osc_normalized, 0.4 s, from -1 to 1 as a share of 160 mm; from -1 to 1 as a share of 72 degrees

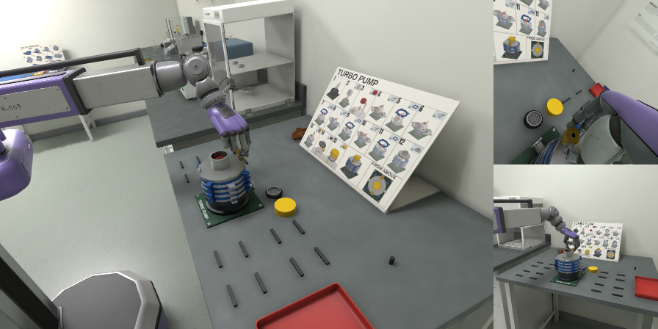R 655 -398 155, 0 1 -100, 12 -99 -1, 15, tips 13 32 121, 24 63 122, 5 61 121, -8 31 74, -17 31 65. Base. Camera 359 -954 516, 41 73 -54, 83 -55 -11

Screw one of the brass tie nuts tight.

[-0.002, -0.002, -0.001, -0.002, -0.002, -0.630, 0.95, -0.045, -0.210, 0.112, 0.023, 0.126, 0.042, -0.004, 0.084, 0.042, 0.001, 0.001, 0.013, -0.005, 0.001, 0.007, 0.000, 0.000, 0.000]
